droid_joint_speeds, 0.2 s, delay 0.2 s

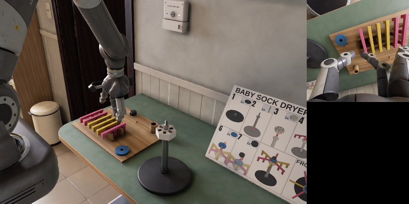R joints -27 34 -7 113 2 37 -68, 526 196 981, 1 5 -100, 34 94 5, 15, tips 0 -20 176, 30 118 163, 0 18 178, -30 122 159. Torso joints 877. Base. Camera -2 -524 1497, 63 62 -46, 70 -71 1

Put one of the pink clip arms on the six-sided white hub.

[0.04, 0.12, 0.12, -0.09, -0.10, -0.01, -0.25, 0.91, 0.000, 0.000, 0.000, 0.000, 0.000, 0.000, 0.000, 0.000, 0.000, 0.000, 0.000, 0.000, 0.000, 0.000, 0.000, 0.00]
